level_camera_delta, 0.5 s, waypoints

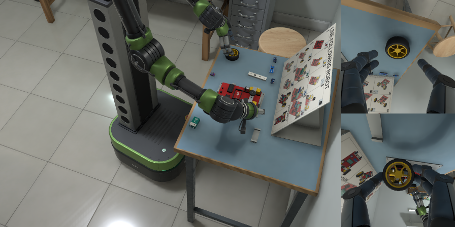R 246 1178 887, 21 80 56, -98 14 17, 56, tips 0 -36 144, 12 36 146, -12 36 147. L 221 1192 1286, 39 91 -10, 23 0 97, 83, tips 0 51 146, 12 -49 147, -12 -49 147. Base. Camera 2059, -4 80 60, 100 5 0

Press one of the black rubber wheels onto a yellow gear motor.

R519519518546520503485t500537486i500467490m500467490 L500500500500500500501t500500500i500500501m500500500 B500500500
